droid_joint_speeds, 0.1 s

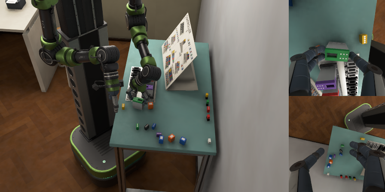R joints -22 -14 131 -28 -87 -139, 393 -151 271, 0 0 -100, -91 43 0, 64, tips 0 -41 145, 12 40 146, -12 40 146. L joints -24 -11 92 33 -103 58, 292 62 59, 0 0 -100, -85 -53 0, 59, tips 0 39 146, 12 -37 146, -12 -37 147. Torso joints 827. Base. Camera 1193 -630 1303, -53 43 -73, 63 78 1

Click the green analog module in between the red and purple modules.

[0.00, 0.00, 0.00, 0.00, 0.00, 0.00, 0.50, 0.000, 0.000, 0.000, 0.000, 0.000, 0.000, 0.000, 0.000, 0.000, 0.00, 0.00, 0.00, 0.00, 0.00, 0.00, 0.63, 0.000, -0.028, 0.000, 0.000, 0.027, 0.000, 0.000, 0.028, 0.000, 0.000, 0.000, 0.000, 0.00]
